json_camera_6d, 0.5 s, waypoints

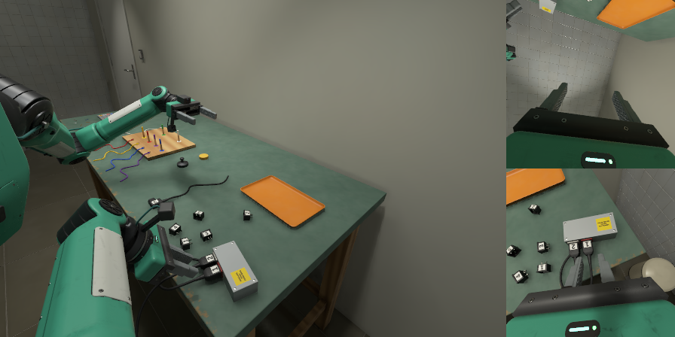R -137 206 511, 55 54 63, 46 44 -77, 28. L -166 -168 795, 80 42 -43, 58 -34 74, 86. Camera 510, 2 -88 -48
{"right": {"position": [-0.137, 0.206, 0.511], "rotation": [0.696, -0.718, 0.008, 0.459, 0.436, -0.774], "gripper": 0.028}, "left": {"position": [-0.166, -0.168, 0.795], "rotation": [-0.164, 0.840, 0.517, 0.581, -0.342, 0.739], "gripper": 0.086}}

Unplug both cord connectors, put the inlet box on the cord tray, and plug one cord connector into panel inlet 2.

{"right": {"position": [-0.136, 0.211, 0.523], "rotation": [0.695, -0.719, 0.007, 0.460, 0.437, -0.773], "gripper": 0.028}, "left": {"position": [-0.146, -0.108, 0.755], "rotation": [0.060, 0.455, 0.888, 0.660, -0.686, 0.306], "gripper": 0.086}}
